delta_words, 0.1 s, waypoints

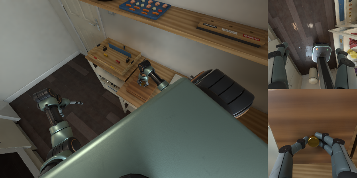R 85 722 438, 3 100 -7, -82 6 57, 14, tips 0 -16 144, 12 14 145, -12 16 145. L -477 678 196, 0 100 0, 82 0 58, 126, tips 0 75 145, 12 -74 147, -12 -74 147. Base. Camera 1684, 0 88 48, 100 0 0

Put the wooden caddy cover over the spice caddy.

R down 8 away 4 tipaway 0 close 14t500515493i500490496m500487495 L right 1 up 1 near 1 tipaway 0 B500500500
